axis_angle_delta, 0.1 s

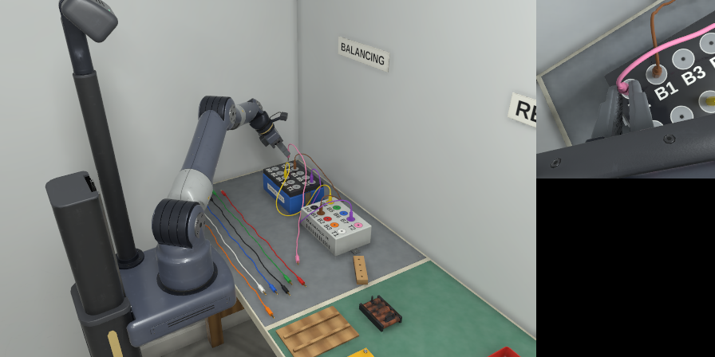R 631 423 149, 53 -16 -83, -29 -96 0, 10. Base. Camera -210 -995 966, 41 77 -49, 87 -49 -4

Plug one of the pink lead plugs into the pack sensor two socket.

position: 0.1 -0.1 -0.2; rotation: -0.86 -0.51 -0.05 0.4; gripper: 0.0
base: 0.0 0.0 0.0
